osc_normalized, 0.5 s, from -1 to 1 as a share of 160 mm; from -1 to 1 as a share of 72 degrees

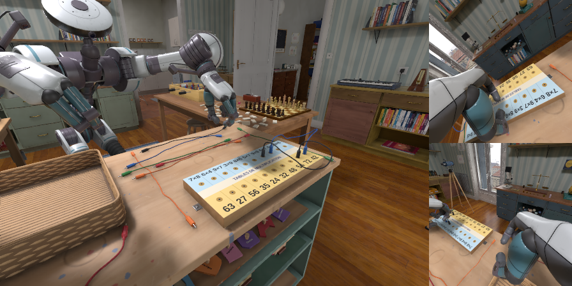R 762 -307 242, 0 48 -88, 100 -1 0, 11, tips 24 36 133, 26 81 135, 8 54 93. L 863 39 164, 6 8 -99, -97 22 -4, 11, tips 24 -36 133, 26 -81 135, 8 -54 93. Camera 1193 -467 372, -53 74 -41, 82 58 -2

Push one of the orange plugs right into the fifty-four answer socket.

[0.000, -0.001, 0.000, 0.000, 0.000, 0.000, 0.82, 0.000, 0.000, 0.000, 0.000, 0.000, 0.000, 0.000, 0.000, 0.000, -0.698, -0.524, -0.152, -0.282, 0.098, -0.040, 0.80, 0.000, 0.000, 0.000, 0.000, 0.000, 0.000, 0.000, 0.000, 0.000]
